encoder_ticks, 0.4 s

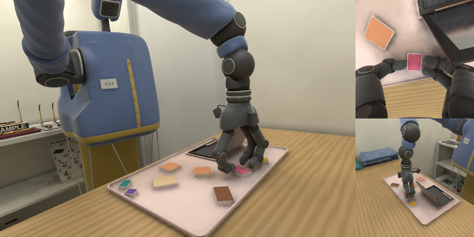R joints 114 8 -119 102 -61 19 96, 710 94 19, -1 1 -100, 7 100 1, 36, tips 0 -30 159, 15 28 160, -15 28 160. Torso joints 539. Camera 1055 -328 260, -81 55 -18, 57 82 -7
3349,2142,698,3206,1357,2263,3143,36,0,-30,159,15,28,160,-15,28,160,539

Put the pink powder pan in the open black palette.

3347,2139,689,3206,1367,2258,3146,27,0,-28,159,15,22,160,-15,22,160,538
